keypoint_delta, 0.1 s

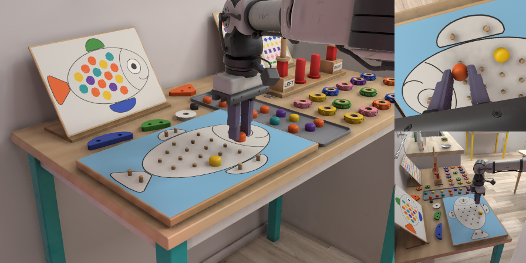R 81 366 851, -1 100 0, -73 0 -69, 23. Base. Camera 1200, 0 40 92, 100 1 0

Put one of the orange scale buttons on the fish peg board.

R500516500484500485517500516
